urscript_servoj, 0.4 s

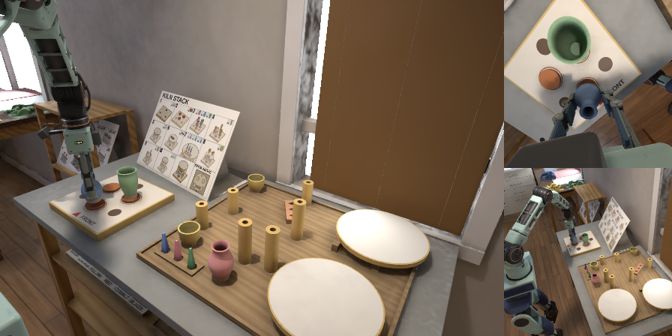R joints -38 57 14 80 -17 46 87, 430 425 87, 0 -1 -100, -49 -87 1, 51. Torso joints 427. Base. Camera 55 -403 539, 73 52 -44, 59 -81 2
servoj([-0.6614, 0.9949, 0.2489, 1.3907, -0.3000, 0.8050, 1.5212])
rq_move(161)
set_torso([0.427])
set_base([0.000, 0.000, 0.0000])

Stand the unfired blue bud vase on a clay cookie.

servoj([-0.6656, 1.0111, 0.2433, 1.3894, -0.3023, 0.7886, 1.5236])
rq_move(178)
set_base([0.000, 0.000, -0.0001])
